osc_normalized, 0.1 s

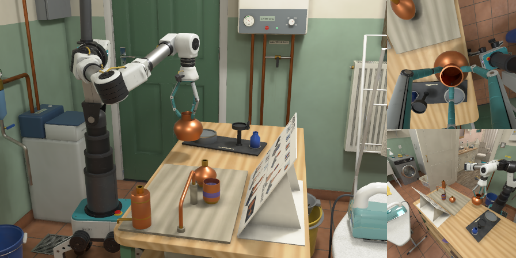R 483 -287 1010, -1 0 -100, -60 80 1, 51, tips 0 -31 198, 28 16 199, -28 16 199. Base. Camera 625 -1944 1522, -7 94 -33, 100 7 -1

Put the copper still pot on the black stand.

[0.045, 0.143, 0.019, 0.002, -0.004, -0.051, 0.58, 0.000, 0.000, 0.000, 0.000, 0.000, 0.000, 0.000, 0.000, 0.000, 0.000, 0.000, 0.000]
